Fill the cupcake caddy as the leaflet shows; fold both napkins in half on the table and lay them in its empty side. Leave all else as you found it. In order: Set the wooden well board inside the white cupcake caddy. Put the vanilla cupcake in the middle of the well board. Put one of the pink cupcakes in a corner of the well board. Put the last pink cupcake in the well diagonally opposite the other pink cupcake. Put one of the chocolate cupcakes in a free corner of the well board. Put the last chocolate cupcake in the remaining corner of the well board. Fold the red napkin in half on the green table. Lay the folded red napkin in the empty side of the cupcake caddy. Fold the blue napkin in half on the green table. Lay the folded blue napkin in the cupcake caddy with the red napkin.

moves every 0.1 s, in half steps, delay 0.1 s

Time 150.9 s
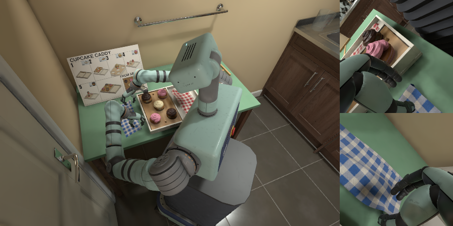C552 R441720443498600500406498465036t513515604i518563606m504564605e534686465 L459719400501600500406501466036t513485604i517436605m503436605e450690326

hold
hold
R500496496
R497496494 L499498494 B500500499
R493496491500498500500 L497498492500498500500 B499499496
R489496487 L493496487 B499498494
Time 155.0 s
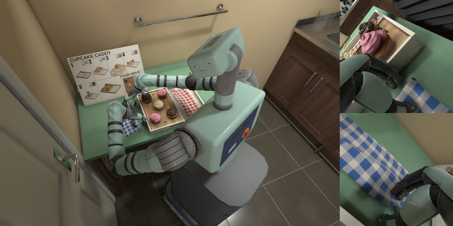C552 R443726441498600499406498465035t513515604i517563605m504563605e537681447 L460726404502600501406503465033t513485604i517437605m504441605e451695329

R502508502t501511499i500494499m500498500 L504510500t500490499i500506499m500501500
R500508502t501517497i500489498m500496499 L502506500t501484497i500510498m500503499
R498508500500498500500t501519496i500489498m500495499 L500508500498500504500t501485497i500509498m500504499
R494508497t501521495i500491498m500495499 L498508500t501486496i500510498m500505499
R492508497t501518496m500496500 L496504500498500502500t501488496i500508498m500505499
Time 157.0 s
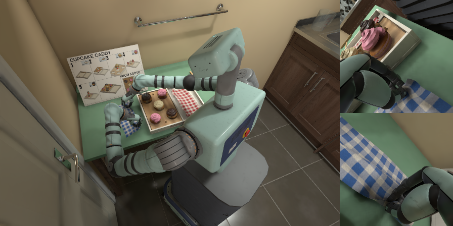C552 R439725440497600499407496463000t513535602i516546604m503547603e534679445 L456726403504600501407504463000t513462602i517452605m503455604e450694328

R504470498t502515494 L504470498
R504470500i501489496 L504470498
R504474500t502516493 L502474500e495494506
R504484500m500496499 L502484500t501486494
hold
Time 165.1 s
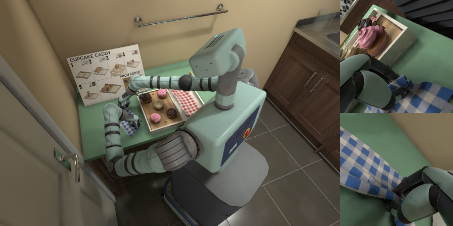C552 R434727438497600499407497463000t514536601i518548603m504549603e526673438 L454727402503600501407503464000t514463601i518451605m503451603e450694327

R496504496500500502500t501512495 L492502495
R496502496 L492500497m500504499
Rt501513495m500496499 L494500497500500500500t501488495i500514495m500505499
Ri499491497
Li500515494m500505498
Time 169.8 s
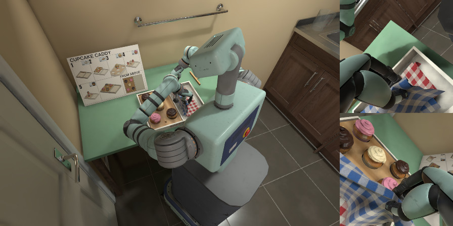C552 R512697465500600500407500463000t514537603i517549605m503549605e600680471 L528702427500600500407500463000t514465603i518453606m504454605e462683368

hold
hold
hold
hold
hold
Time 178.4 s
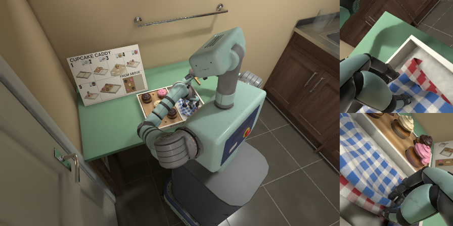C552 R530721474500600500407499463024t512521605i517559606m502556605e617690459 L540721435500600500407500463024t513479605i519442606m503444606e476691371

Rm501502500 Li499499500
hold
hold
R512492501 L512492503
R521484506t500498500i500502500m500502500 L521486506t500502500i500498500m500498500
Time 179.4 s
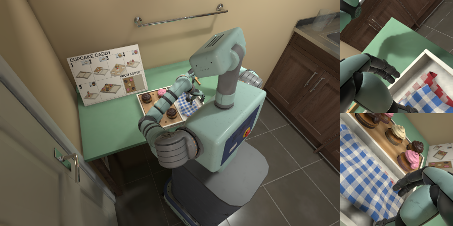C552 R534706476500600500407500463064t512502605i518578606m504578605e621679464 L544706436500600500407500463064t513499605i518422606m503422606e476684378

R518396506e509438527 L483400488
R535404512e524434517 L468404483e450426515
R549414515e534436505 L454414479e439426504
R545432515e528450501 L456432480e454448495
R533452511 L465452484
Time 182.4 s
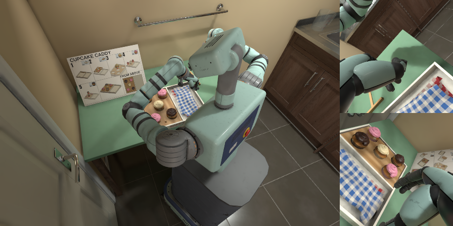C552 R545680481500600500407500463070t512498605i518581606m504581605e630660468 L532680432500600500407500463000t532448573i514452607m505461576e462665380

Lt491509497i500504499m500502494
Lm500500496
L501504494500494500500t499501499
L501514492500484500500t499501499m500500498e485496490
L499524490500476500500t499501499e480496484
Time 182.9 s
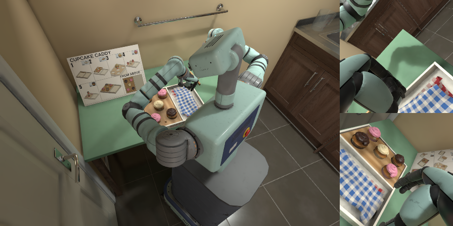C552 R545680481500600500407500463070t512498605i518581606m504581605e629660468 L532681431500600500408500460000t519462569i514459605m505463563e460664379

L499532488500468500500
L499538486500464500500t499500499
L499538486500464500500
L501536486502464500500
L501536488502464500500
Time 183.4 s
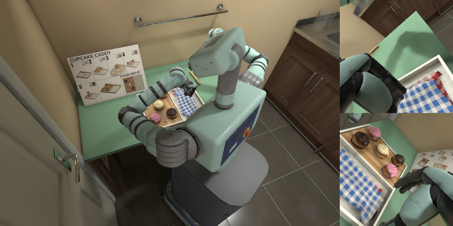C552 R545680481500600500407500463070t512498605i518581606m504581605e630660468 L532691429500600500425499433000t518463568i514459605m505464563e457669374

L501538488500464500500
L499538486500464500500
L499538486500464500500
L499538486500464500500e511536489
L501536486500464500500
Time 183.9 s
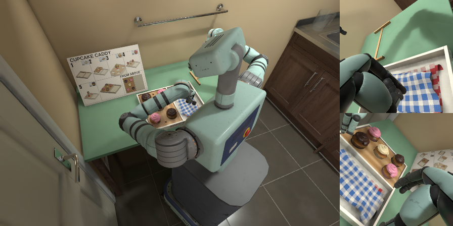C552 R545680481500600500407500463070t512498605i518581606m504581605e629660468 L532702426500600500453500412000t518463568i514459605m505464563e459677370

L501536486500464500500
L501542488502468500500
L501552490502474500500
L501554492500482500500
L501548494
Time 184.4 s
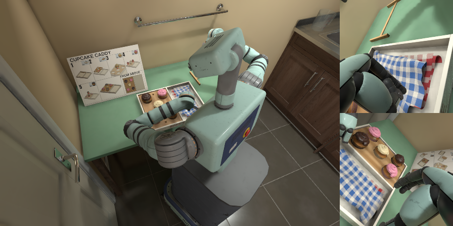C552 R545680481500600500407500463070t512498605i518581606m504581605e629660468 L533714423500600500479500402000t518463568i514459605m505464563e462685367

L500540496
L500530498
L496516498
L488506497
L482500496
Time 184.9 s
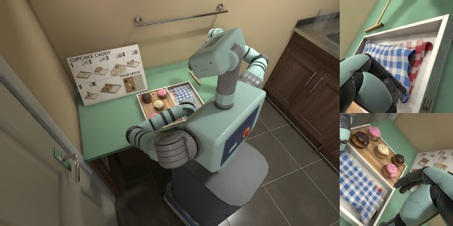C552 R545680481500600500407500463070t512498605i518581606m504581605e629660468 L532724423500600500482500402000t518463568i514459605m505464563e463690363

L480498498
L482498498
L482498498
L482498498
L482498496
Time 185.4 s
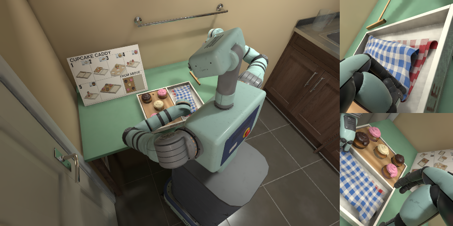C552 R545680481500600500407500463070t512498605i518581606m504581605e629660468 L527724423500600500482500402000t518463568i514460605m505464563e459689360

L486490497
L494472497
L502450498
L510434499
L516420502
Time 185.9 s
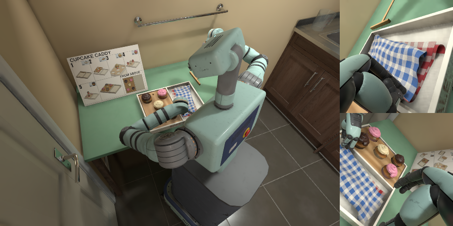C552 R545680481500600500407500463070t512498605i518581606m504581605e629660468 L525717423500600500482500402000t518463568i514460605m505464563e458684363

L520406504
L524400502
L526400503
L522412502
L516432500
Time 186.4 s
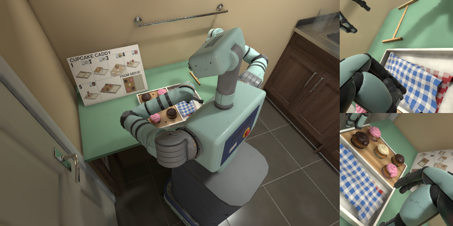C552 R545680481500600500407500463070t512498605i518581606m504581605e629660468 L531692425500600500482500402000t518463568i514460605m505464563e460667377

L510458499
L504482498
L500494498
hold
hold
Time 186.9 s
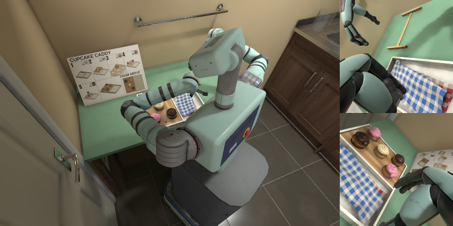C552 R545680481500600500407500463070t512498605i518581606m504581605e629660468 L533685425500600500482500402000t518463568i514460605m505464563e460662380

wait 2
Lt500500506i499493502m500500503
Lt498507524i499477504m499498517
Lt496528535i501465502m499481535
Lt496543528i502462498m499454537
Lt497538513i502476497m499455524
Lt499524500i502484496m499470507
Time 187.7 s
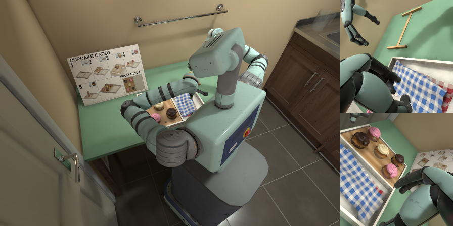C552 R545680481500600500407500463070t512498605i518581606m504581605e629660468 L533685425500600500482500402053t513494605i515422607m504435604e460662380

Lt500510498i503492498m500484500
hold
hold
hold
Lt500501500
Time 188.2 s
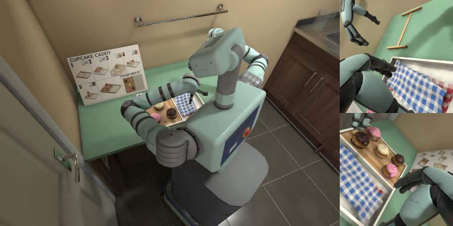C552 R545680481500600500407500463070t512498605i518581606m504581605e629660468 L533685425500600500482500402081t513510603i518410604m504411606e460662380

hold
hold
hold
hold
hold
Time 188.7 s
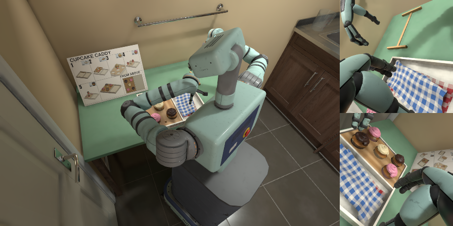C552 R545680481500600500407500463070t512498605i518581606m504581605e629660468 L533685425500600500482500402081t513511603i518410604m504411606e460662380

hold
hold
hold
hold
hold
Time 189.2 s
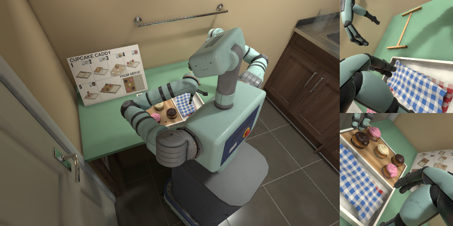C552 R545680481500600500407500463070t512498605i518581606m504581605e629660468 L533685425500600500482500402081t513511603i518410604m504411606e460662380

done
